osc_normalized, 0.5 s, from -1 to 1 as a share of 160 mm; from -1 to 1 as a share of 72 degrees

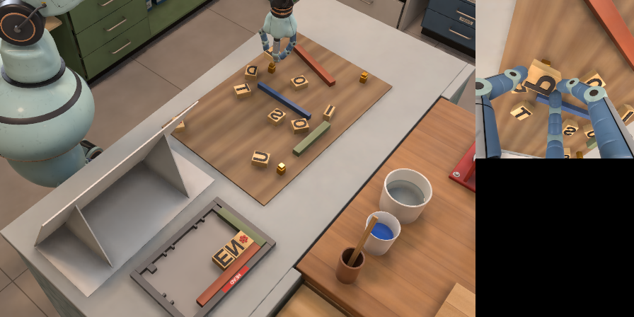R 447 -472 82, 0 -2 -100, -14 -99 2, 30, tips 0 -47 146, 8 7 147, -10 6 147. Base. Camera -575 -1094 1116, 49 37 -79, 61 -79 1

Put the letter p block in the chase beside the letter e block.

[-0.756, -0.325, 0.021, -0.030, 0.006, 0.007, 0.79, 0.000, 0.000, 0.000, 0.000, 0.000, 0.000, 0.000, 0.000, 0.000, 0.000, 0.000, 0.000]
